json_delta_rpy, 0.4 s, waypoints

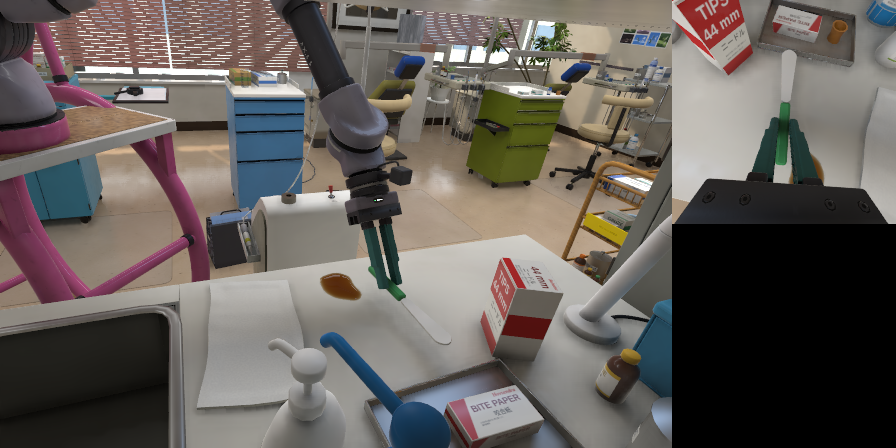R 912 30 51, 46 -33 -82, -59 -81 0, 15. Camera 1028 -483 426, -34 81 -48, 90 42 7

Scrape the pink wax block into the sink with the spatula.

{"arm": {"position": {"x": 32.4, "y": 37.7, "z": -32.9}, "rotation": {"roll": -0.2, "pitch": -0.5, "yaw": 0.6}, "grip": 0.42}}
